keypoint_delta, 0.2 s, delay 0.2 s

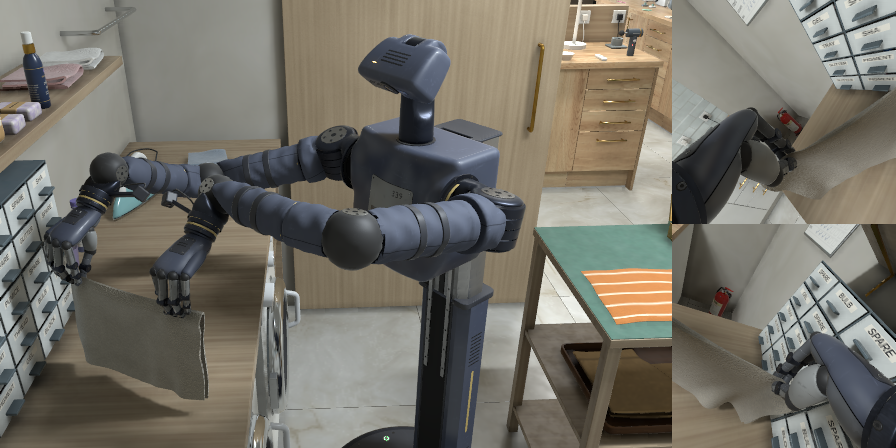R -509 646 1043, -10 98 -19, -43 -21 -88, 0, tips 16 32 123, 21 46 124, 5 46 125, -12 47 122, -28 49 109. L -302 646 939, -10 98 -18, 48 21 85, 0, tips 17 -31 123, 21 -47 125, 5 -45 124, -12 -47 121, -27 -49 109. Base. Camera 1774, 0 45 89, 100 1 0

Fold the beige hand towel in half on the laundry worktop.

R524499510479496490465489490t504537481i497480489m500490494r500501500l500501500 L487499458477495485470491492t503462481i497521488m500509494r500500500l500500500 B500500500
